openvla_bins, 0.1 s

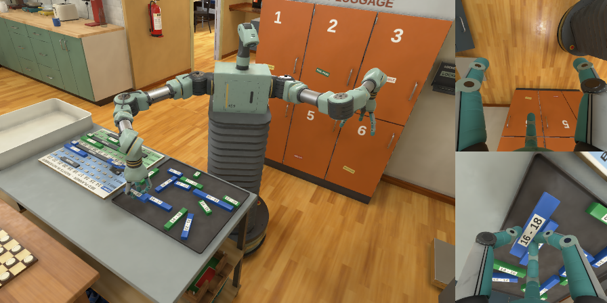R -368 172 1187, -6 83 56, 53 -45 72, 17, tips 0 -25 147, 8 9 142, -8 9 142. L 643 -129 1402, -6 82 56, -100 -4 -4, 142, tips 0 82 147, 71 -41 147, -71 -41 147. Base. Camera 904, 6 -82 -56

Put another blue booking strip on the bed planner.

109 120 138 128 128 128 3 128 128 128 129 128 129 127 127 128 128 128 128 128 128 128 255 128 128 128 128 128 128 128 128 128 128 128 128
